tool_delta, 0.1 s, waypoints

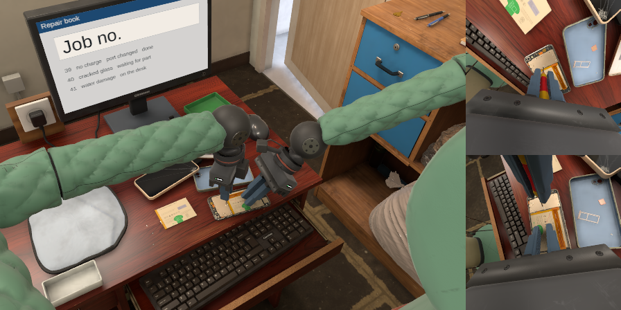R 70 803 646, -63 74 -24, -36 0 93, 13. L 15 766 632, 0 100 0, 32 0 95, 13. Base. Camera 824, 3 71 70, 100 -4 0

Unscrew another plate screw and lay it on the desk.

R496500504501499500501 L500500500500500532487 B500500500
